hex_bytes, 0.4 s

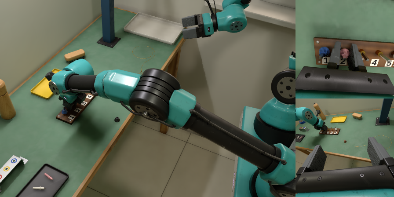R 186 671 1088, -96 28 3, 7 11 99, 94. L -251 896 871, -29 94 16, 50 1 87, 21. Camera 931, 4 70 71, 100 -6 0

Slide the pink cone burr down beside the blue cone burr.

8008008008008008000007F3800823800800800E25
